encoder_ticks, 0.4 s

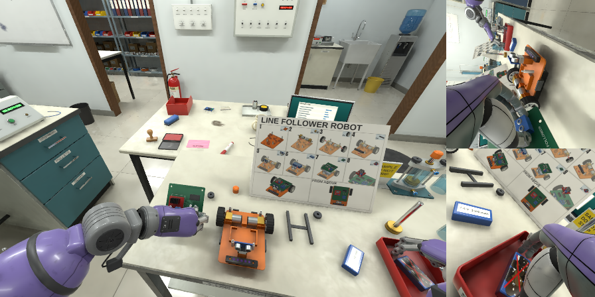R joints -22 34 51 101 75 -62 -41, 235 -535 27, 0 0 -100, 100 7 0, 82, tips 15 -2 124, 24 95 125, 6 96 126, -10 40 65. L joints 49 45 -52 119 60 -42 -71, 438 28 97, 67 -23 -71, 32 95 0, 21, tips 14 -29 124, 23 -65 125, 6 -65 125, -10 -43 56. Torso joints 477. Base. Camera 148 -14 560, 78 -13 -61, -16 -99 0
1796,2440,2629,3201,2901,1347,1583,82,15,-2,124,24,95,125,6,96,126,-10,40,65,2601,2562,1454,3407,2730,1566,1241,21,14,-29,124,23,-65,125,6,-65,125,-10,-43,56,477,0,0,2048

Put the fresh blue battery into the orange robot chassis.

1785,2464,2654,3221,2923,1317,1592,83,15,-2,124,24,95,125,6,96,126,-10,40,66,2601,2562,1454,3407,2729,1565,1241,6,15,-50,118,22,-54,122,5,-56,120,-11,-42,56,477,0,0,2048
